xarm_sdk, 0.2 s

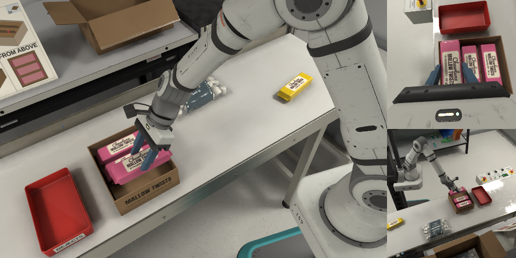R 523 -290 147, 55 16 -82, 27 -96 0, 52. Base. Camera 485 197 784, -15 -64 -75, -96 28 -5
arm.set_servo_cartesian([523.2, -290.2, 147.0, -179.9, -34.8, 15.6])
arm.set_gripper_position(398)
base.move(0.0, 0.0, 0.0)

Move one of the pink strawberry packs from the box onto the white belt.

arm.set_servo_cartesian([470.7, -298.6, 162.8, -179.6, -34.8, 15.5])
arm.set_gripper_position(370)
